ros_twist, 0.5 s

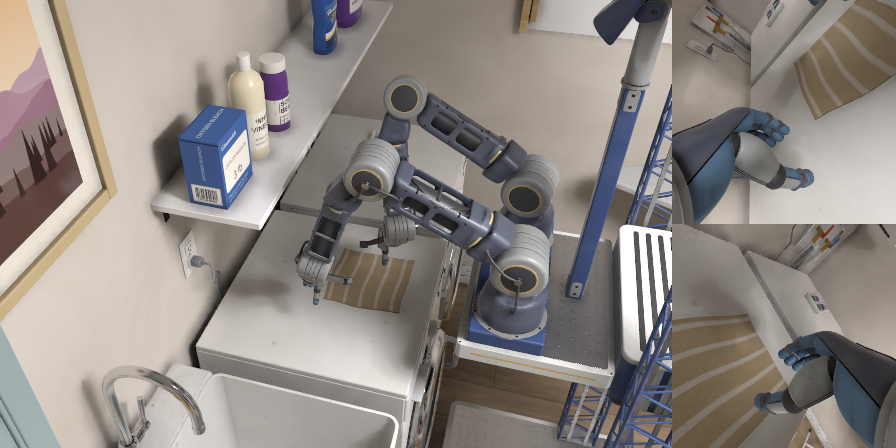R 550 -141 116, 6 -2 -100, 34 -94 4, 53, tips 13 7 104, 18 72 105, 3 72 105, -10 73 102. L 688 48 109, 5 6 -100, -37 93 3, 53, tips 12 -6 105, 18 -72 106, 3 -72 105, -10 -73 102. Camera 259 1223 1377, 23 -73 -64, -96 -29 -1

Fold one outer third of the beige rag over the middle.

right_twist: {linear: {x: -0.083, y: 0.097, z: -0.113}, angular: {x: 0.04, y: 0.08, z: -0.37}}
right_gripper: {position: 0.053}
right_thumb: {thumb_x: 0.000, thumb_y: 0.000, thumb_z: 0.000}
right_index: {index_x: 0.000, index_y: 0.000, index_z: 0.000}
right_middle: {middle_x: 0.000, middle_y: 0.000, middle_z: 0.000}
right_ring: {ring_x: 0.000, ring_y: 0.000, ring_z: 0.000}
left_twist: {linear: {x: -0.009, y: -0.149, z: -0.098}, angular: {x: -0.05, y: 0.09, z: -0.62}}
left_gripper: {position: 0.053}
left_thumb: {thumb_x: 0.000, thumb_y: 0.000, thumb_z: 0.000}
left_index: {index_x: 0.000, index_y: 0.000, index_z: 0.000}
left_middle: {middle_x: 0.000, middle_y: 0.000, middle_z: 0.000}
left_ring: {ring_x: 0.000, ring_y: 0.000, ring_z: 0.000}
